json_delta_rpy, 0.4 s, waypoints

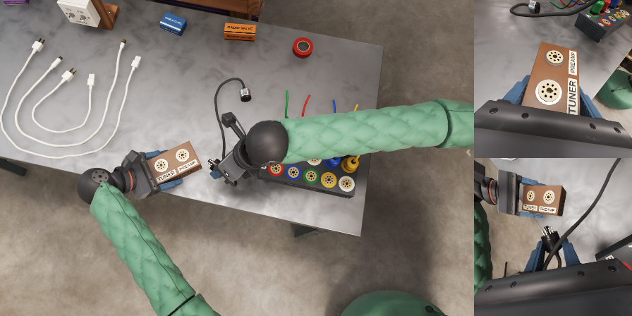R 910 281 137, 23 41 -88, 29 -90 -34, 32. L 1013 385 20, -8 -81 -59, -100 10 0, 81. Camera 717 365 967, 23 -15 -96, -54 -84 1

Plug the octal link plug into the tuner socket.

{"right": {"position": {"x": 0.2, "y": -0.3, "z": 0.0}, "grip": 0.20}, "left": {"position": {"x": 1.5, "y": 1.0, "z": -0.4}, "rotation": {"roll": 0.0, "pitch": 0.2, "yaw": -0.1}, "grip": 0.37}}
